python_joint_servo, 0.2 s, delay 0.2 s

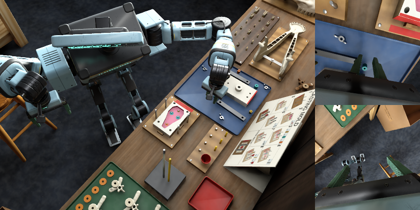R joints 30 131 36 109 138 -98 38, 380 -323 279, 0 0 -100, 0 -100 0, 110. L joints 135 67 -91 109 97 -98 -24, 485 364 56, -1 0 -100, -91 -41 1, 31. Torso joints 278. Base. Camera 1021 -187 1201, -47 22 -85, 45 89 -1
right.servo_j([0.522, 2.288, 0.625, 1.899, 2.411, -1.707, 0.660])
right.gripper.move(0.110)
left.servo_j([2.363, 1.167, -1.580, 1.894, 1.696, -1.703, -0.416])
left.gripper.move(0.031)
torso.move(0.278)
base.move(0.000, 0.000, 0.000)

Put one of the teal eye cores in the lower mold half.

right.servo_j([0.520, 2.288, 0.624, 1.901, 2.410, -1.705, 0.660])
left.servo_j([2.413, 1.263, -1.621, 1.916, 1.699, -1.711, 0.017])
torso.move(0.279)
